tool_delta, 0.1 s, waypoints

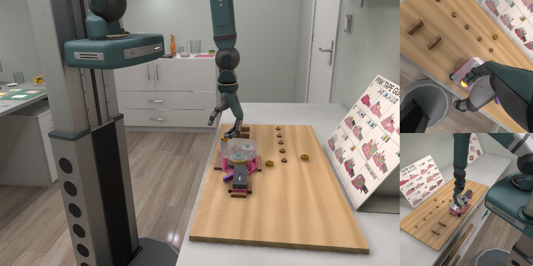R 52 380 1031, -58 81 13, 79 59 -18, 50, tips 15 14 124, 23 79 125, 6 79 125. Base. Camera 493, -1 36 93, 100 3 0

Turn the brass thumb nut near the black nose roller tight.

R516504503502552570508t500499500i501510500m500505501 B500500500
